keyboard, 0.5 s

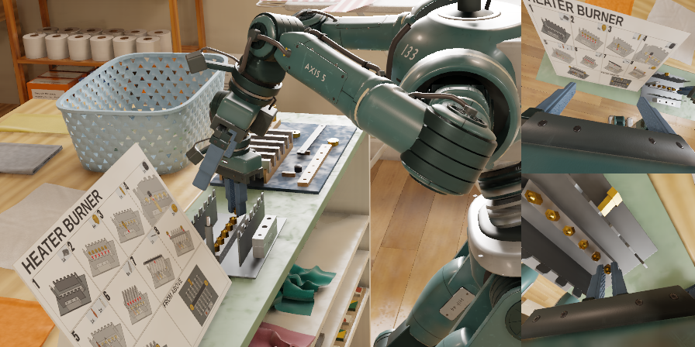R -87 745 1547, -1 100 0, -71 0 71, 12. L -90 478 1140, -46 88 11, 25 1 97, 110. Base. Camera 792, -2 40 92, 100 5 0

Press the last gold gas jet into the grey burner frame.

R> a2 r10 x12
